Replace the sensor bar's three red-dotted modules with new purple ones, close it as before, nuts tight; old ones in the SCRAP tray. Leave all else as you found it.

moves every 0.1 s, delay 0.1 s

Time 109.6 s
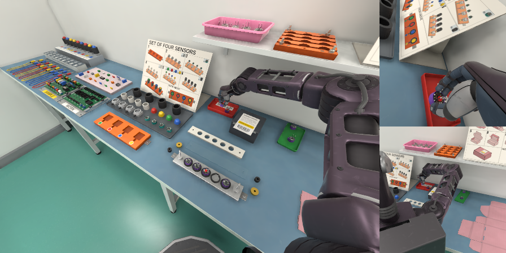C547 R541607389500600506475494597019t513523604i519555606m505555605r492536547l482535543e581545306 E488546

R507525541502523501500
R504525525502515500500
R502520512501508500500
R501511503t500507498
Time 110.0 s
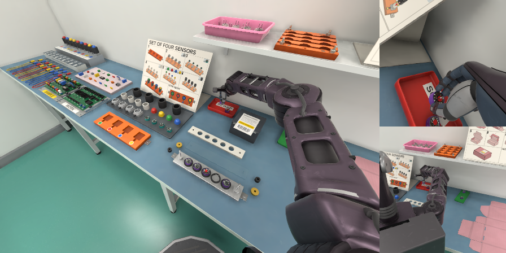C547 R544616403500600508503492600019t513523604i519555606m505555605r492536547l482535543e564555314 E488546

Rt500506499i500496499m500497500
R498500499501500499500r500500501l500499501
Rm500497499
hold
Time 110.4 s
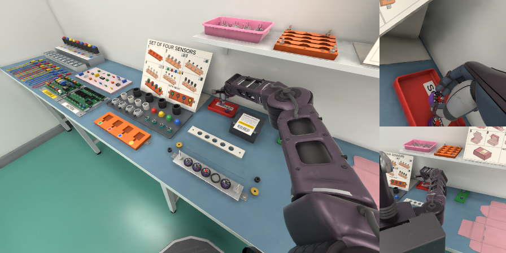C547 R544618404500600509504491600020t513523605i520555606m505555606r492536548l482535544e561558315 E488546

hold
R501508499
R502516499500499500500
R501520499
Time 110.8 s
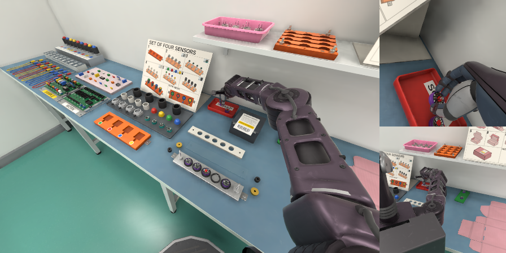C547 R544620404500600509504491600020t513523605i520554605m505555606r492536548l481534544e561558315 E488546

R500516499
R500510498
hold
hold
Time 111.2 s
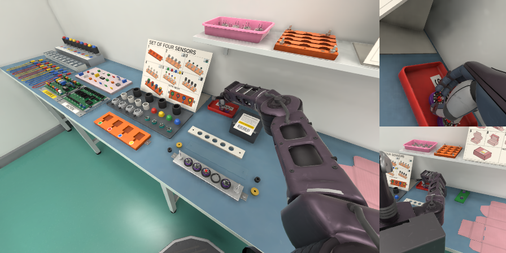C547 R544626404500600509503491600019t513523605i520554605m505555606r492536548l481534544e559563315 E488546

hold
hold
hold
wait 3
R500500498t501503499i500498499m500499499
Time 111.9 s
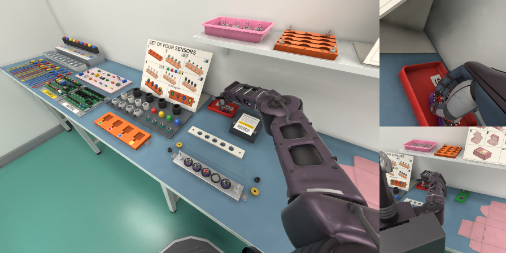C547 R544626404500600509503491600019t513523605i520554606m505555606r492536548l481534544e559563315 E488546

Rt499500500i500499500m500499500
Rt500498500i500502500m500502500
R499500499t500496500i500504500m500504500
Rt500494500i500507500m500506500r500500501l500500501
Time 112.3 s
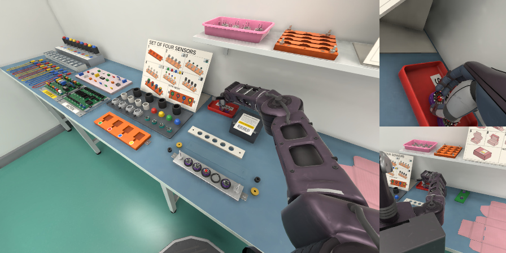C547 R545626404500600509503491600023t513521605i520556606m505557606r492536548l481534544e559563315 E488546

R499498499r500500503l500500502
R499491498t500498500i500503500m500502500r500498505l500500503
R500483497r500499504l501499504
R502472490500502500500r500500502e518473497
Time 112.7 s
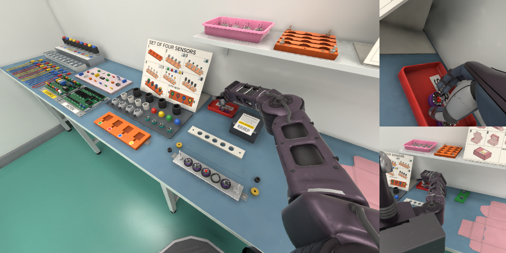C547 R544624404500600509503491600033t512517605i520562606m505562606r492534552l481534547e560563315 E488546

R505463481500505501500r500500502l501499502
R510461467499508501500e541462484
R514464457499511501500l500500501e548469475
R519469451499514501500r500499501l500500501e547476472
